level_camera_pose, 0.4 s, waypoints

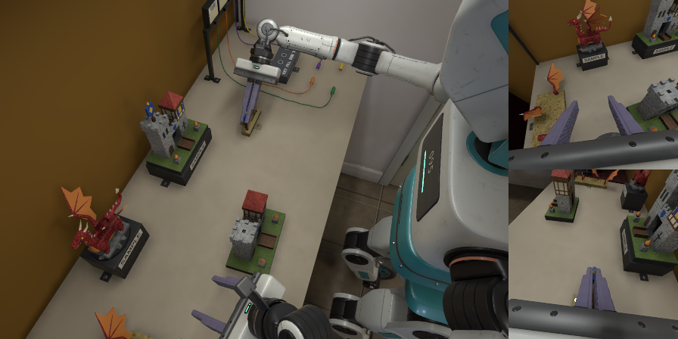R -28 805 698, -25 69 -68, -94 0 35, 5. L -91 721 156, -62 71 34, 47 0 88, 64. Base. Camera 1715, 0 84 54, 100 0 0
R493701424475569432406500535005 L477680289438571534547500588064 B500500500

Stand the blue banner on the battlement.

R491690412474569432406500535000
